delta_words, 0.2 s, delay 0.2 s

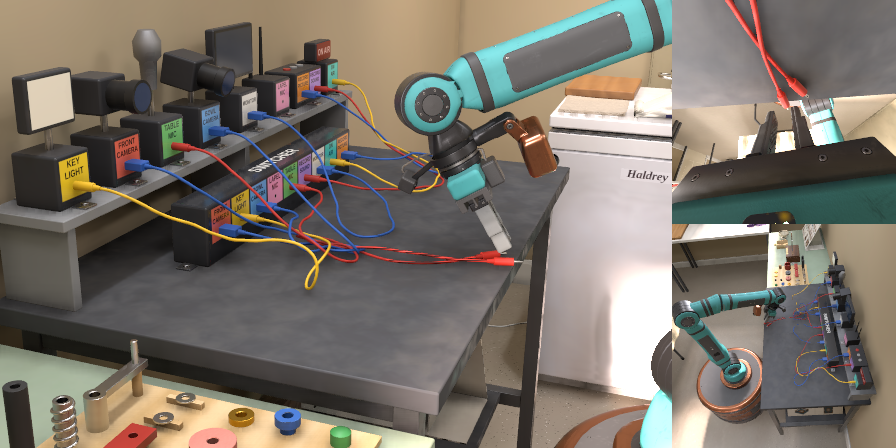R 239 422 1185, 50 86 -8, 16 1 99, 21. Camera 463, 0 32 95, 100 -1 0

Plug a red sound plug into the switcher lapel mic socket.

R right 1 down 24 away 1 ccw 1 tipright 2
